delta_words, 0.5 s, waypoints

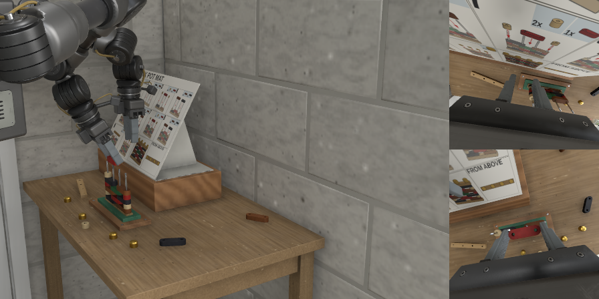R -302 416 1453, 41 88 24, 52 -1 -85, 64. L -280 406 1629, 0 100 0, 53 0 -85, 34. Camera 589, 0 26 96, 100 1 0

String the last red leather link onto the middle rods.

R right 1 down 11 away 22 tipaway 1 close 11 L down 1 tipaway 0
